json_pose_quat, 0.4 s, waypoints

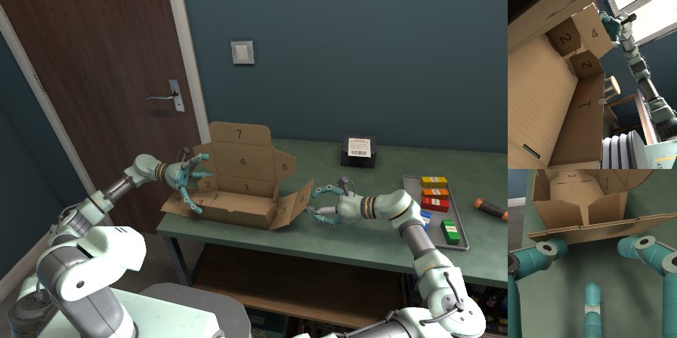R 561 -236 898, 21 91 -36, 81 -36 -47, 56, tips 0 -36 147, 31 18 147, -31 18 147. L 578 97 929, 0 -99 -11, 0 -11 99, 142, tips 0 98 136, 85 -49 136, -85 -49 136. Base. Camera -129 -316 1580, 74 27 -61, 28 -96 -9
{"right": {"position": [0.561, -0.236, 0.898], "rotation": [0.457, -0.754, -0.331, -0.336], "gripper": 0.056, "thumb": [0.000, -0.036, 0.147], "index": [0.031, 0.018, 0.147], "middle": [-0.031, 0.018, 0.147]}, "left": {"position": [0.578, 0.097, 0.929], "rotation": [0.669, 0.744, 0.002, 0.001], "gripper": 0.142, "thumb": [0.000, 0.098, 0.136], "index": [0.085, -0.049, 0.136], "middle": [-0.085, -0.049, 0.136]}, "base": [0.000, 0.000, 0.000]}

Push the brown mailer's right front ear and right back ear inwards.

{"right": {"position": [0.566, -0.200, 0.919], "rotation": [0.480, -0.735, -0.342, -0.335], "index": [0.030, 0.018, 0.147], "middle": [-0.030, 0.018, 0.147]}, "left": {"position": [0.578, 0.097, 0.926], "rotation": [0.669, 0.743, 0.003, 0.003], "thumb": [0.000, 0.099, 0.136], "index": [0.084, -0.050, 0.136], "middle": [-0.084, -0.049, 0.137]}}
